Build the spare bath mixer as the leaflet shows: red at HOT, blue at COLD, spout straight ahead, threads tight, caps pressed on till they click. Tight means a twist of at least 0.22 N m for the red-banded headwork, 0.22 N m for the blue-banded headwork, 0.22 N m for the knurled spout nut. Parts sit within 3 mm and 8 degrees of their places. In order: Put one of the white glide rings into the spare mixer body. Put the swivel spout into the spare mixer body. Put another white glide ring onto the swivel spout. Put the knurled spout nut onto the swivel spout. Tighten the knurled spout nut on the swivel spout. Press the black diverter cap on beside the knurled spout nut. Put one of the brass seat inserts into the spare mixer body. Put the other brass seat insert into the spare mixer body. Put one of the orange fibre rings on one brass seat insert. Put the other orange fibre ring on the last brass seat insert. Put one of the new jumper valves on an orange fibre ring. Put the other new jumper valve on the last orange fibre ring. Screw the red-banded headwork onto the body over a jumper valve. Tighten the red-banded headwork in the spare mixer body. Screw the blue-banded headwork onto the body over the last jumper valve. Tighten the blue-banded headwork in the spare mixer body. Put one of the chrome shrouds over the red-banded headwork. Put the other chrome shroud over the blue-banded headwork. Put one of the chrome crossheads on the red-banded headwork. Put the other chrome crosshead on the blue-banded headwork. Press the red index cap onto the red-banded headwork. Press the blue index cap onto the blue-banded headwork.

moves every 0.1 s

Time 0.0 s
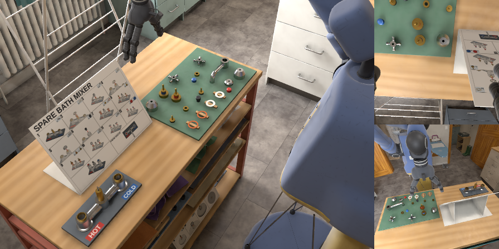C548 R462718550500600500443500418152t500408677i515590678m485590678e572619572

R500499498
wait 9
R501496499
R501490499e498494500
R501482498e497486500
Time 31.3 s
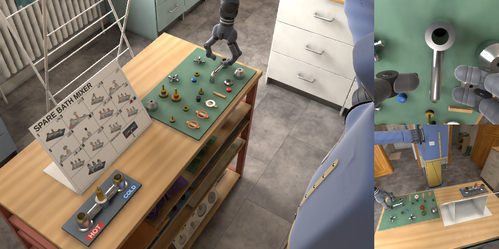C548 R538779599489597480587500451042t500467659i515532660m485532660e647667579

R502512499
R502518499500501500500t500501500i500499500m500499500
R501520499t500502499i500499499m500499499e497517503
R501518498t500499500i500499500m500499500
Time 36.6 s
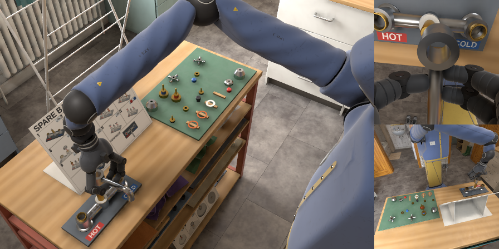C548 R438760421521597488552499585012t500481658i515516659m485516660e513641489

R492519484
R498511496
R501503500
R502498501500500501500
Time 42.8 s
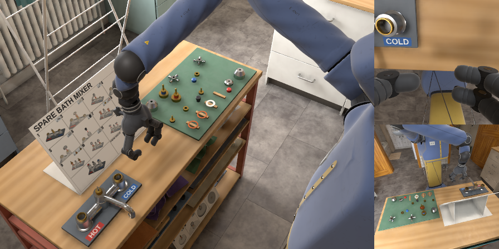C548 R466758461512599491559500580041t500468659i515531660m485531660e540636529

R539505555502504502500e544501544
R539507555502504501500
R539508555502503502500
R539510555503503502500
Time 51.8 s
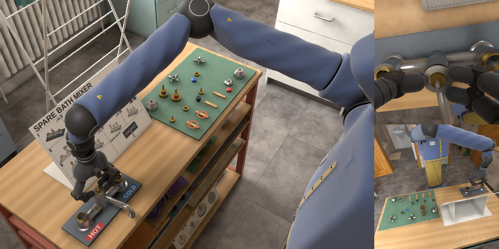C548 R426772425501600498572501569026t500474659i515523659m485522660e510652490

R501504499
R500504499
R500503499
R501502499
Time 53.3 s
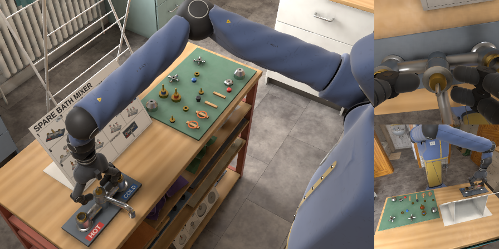C548 R426774425501600498572501570043t500466658i515531659m485532659e509653490

Ri500503501m500503501
Rm500499501
R501497499i500499500m500498500
R501495499i500499500
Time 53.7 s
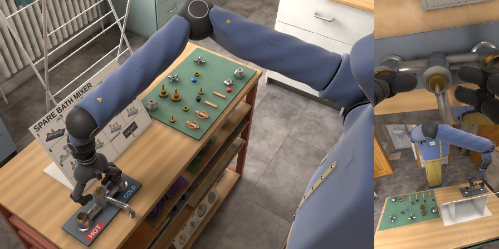C548 R426774426501600498572501570047t500465658i515534660m485534660e509653490

R501488500
R503479501
R509469510500502500500
R519462524500504500500
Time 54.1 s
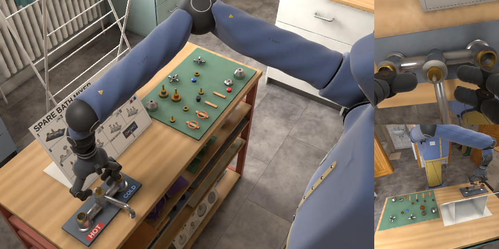C548 R428766427501600498573501569047t500465658i515534660m485534660e512648492

R529464538500507500500e527474539
R537472546500509500500e534469543
R541483551500511499500e537475546
R542489553500511499500
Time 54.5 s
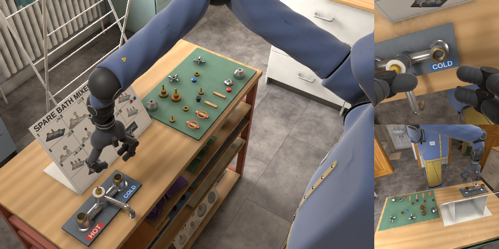C548 R442755445499600498580502559047t500465658i515534660m485534660e526636511

R541495553500511499500
R541498553500511499500
R542500552500511499500
R542502552501511499500e541502543
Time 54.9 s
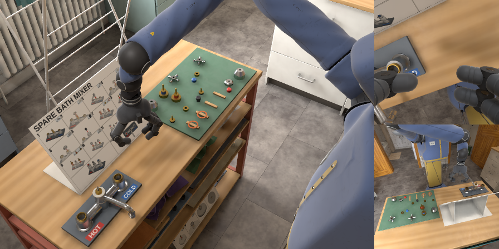C548 R460754468499600497589502546047t500465658i515534660m485534660e544636533

R542504552501511498500e542503540
R542505552501511498500e544506539
R542507553501511499500e547509539
R541507552501511499500e548510537
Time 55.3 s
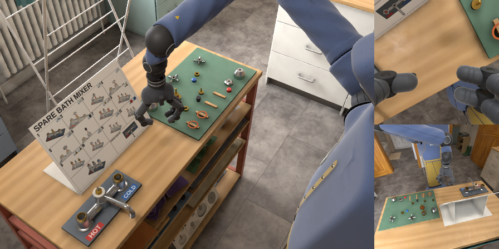C548 R477756491499600498595501531047t500465658i515534660m485534660e564637550

R541508552500511499500e549511534
R540509551501511499500e550512532
R541509551501511499500e551513529
R541510551501511499500e552514527
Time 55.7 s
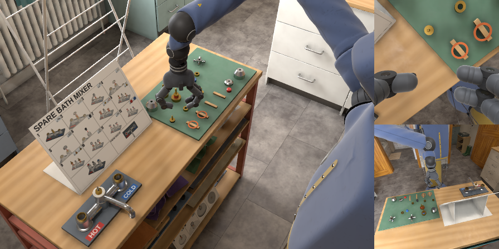C548 R495760513499600498599501515047t500465658i515534660m485534660e586642563

R541511551501511499500e553516525
R541512551501511499500e552517522
R541513551501511499500e552518519
R540513551501511500500e552518516
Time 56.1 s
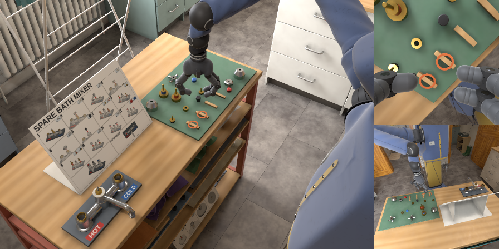C548 R512766535500600498600500499047t500465658i515534660m485534660e609648573

R540513550501511500500e550519513
R540514551501511499500e551520512
R540517550501510499500e547522509
R539518550501510500500
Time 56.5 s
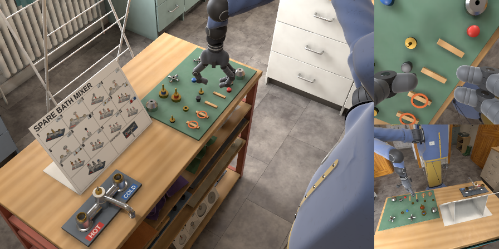C548 R529773557500600498599500483047t500465658i515534660m485534660e631656577

R538520548502509500500
R535521545502507499500
R528522535501504499500
R519520523
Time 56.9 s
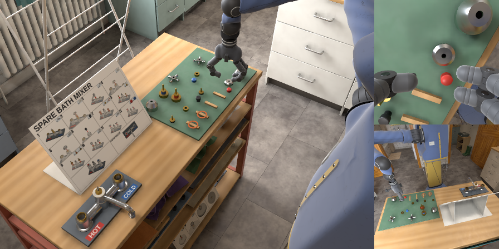C548 R544782576500600499596500473047t500465658i515534660m485534660e647666579

R510513511501501500500
R504505503
hold
hold
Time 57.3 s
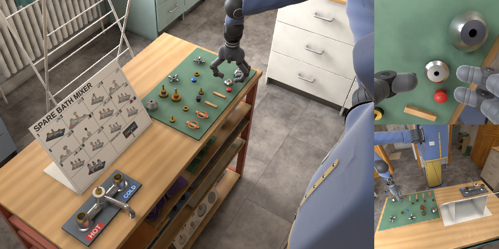C548 R547786579500600499596500472047t500465658i515534660m485534660e650668579

hold
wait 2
R499498498
hold
hold
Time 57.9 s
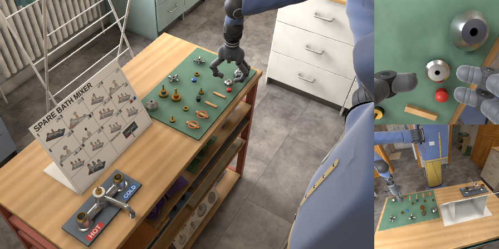C548 R546786579500600500596500472047t500465658i515534660m485534660e649668579

hold
R501506500
R502514500
R501517500
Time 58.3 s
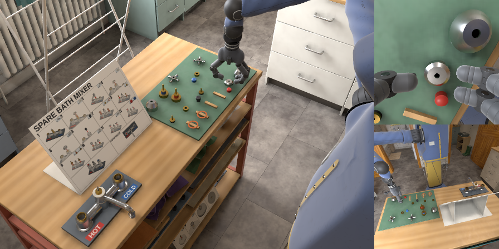C548 R547789579500600499596500472047t500465658i515534660m485534660e649669579

R500514499
R501507499
R501501498
hold
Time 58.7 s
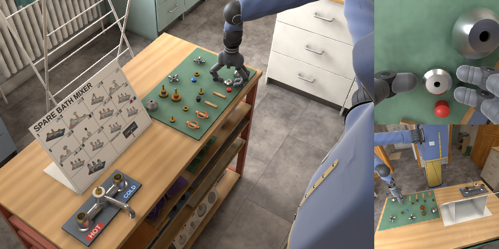C548 R547794579500600500596500472047t500465658i515534660m485534660e648671579

hold
Rt500503500i500496500m500496500
Rt500504500i500495500m500495500
Ri500495500m500495500
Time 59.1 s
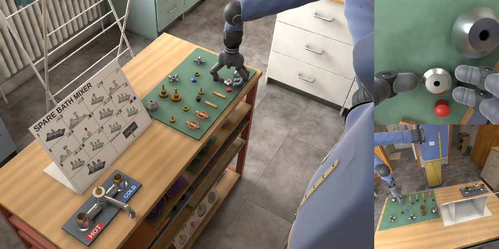C548 R547794579500600500596500472042t500467658i515531660m485531660e648671579

Rt500506500i500495500m500495500
Ri500495500m500495500
Ri500495500m500495500
Rt500498500i500495500m500495500
